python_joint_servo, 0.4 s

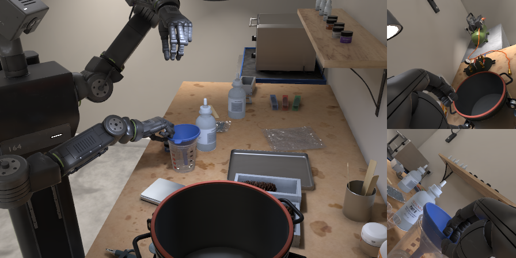R joints 76 -12 -92 99 -148 29 -136, 275 346 1030, 4 58 -81, -3 81 58, 3, tips 14 35 101, 19 50 104, 5 50 103, -8 34 54, -18 33 49. L joints 7 130 26 104 128 -55 24, 453 269 1344, 21 -18 -96, -96 13 -24, 35, tips 12 -16 104, 20 -63 105, 5 -63 105, -8 -33 55, -18 -33 50. Torso joints 720. Camera 1178 -180 1575, -74 51 -44, 58 81 -3
right.servo_j([1.333, -0.204, -1.601, 1.724, -2.585, 0.509, -2.366])
right.gripper.move(0.003)
right.move_thumb(0.014, 0.035, 0.101)
right.move_index(0.019, 0.050, 0.104)
right.move_middle(0.005, 0.050, 0.103)
right.move_ring(-0.008, 0.034, 0.054)
right.move_little(-0.018, 0.033, 0.049)
left.servo_j([0.114, 2.265, 0.459, 1.813, 2.228, -0.968, 0.428])
left.gripper.move(0.035)
left.move_thumb(0.012, -0.016, 0.104)
left.move_index(0.020, -0.063, 0.105)
left.move_middle(0.005, -0.063, 0.105)
left.move_ring(-0.008, -0.033, 0.055)
left.move_little(-0.018, -0.033, 0.050)
torso.move(0.720)

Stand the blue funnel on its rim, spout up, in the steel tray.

right.servo_j([1.308, -0.207, -1.596, 1.712, -2.588, 0.504, -2.387])
right.gripper.move(0.020)
right.move_thumb(0.012, 0.022, 0.106)
right.move_index(0.020, 0.055, 0.106)
right.move_middle(0.005, 0.056, 0.106)
right.move_ring(-0.008, 0.034, 0.055)
right.move_little(-0.018, 0.033, 0.050)
left.servo_j([0.113, 2.267, 0.461, 1.810, 2.230, -0.970, 0.427])
left.move_thumb(0.013, -0.016, 0.104)
left.move_middle(0.005, -0.062, 0.105)
left.move_ring(-0.009, -0.033, 0.055)
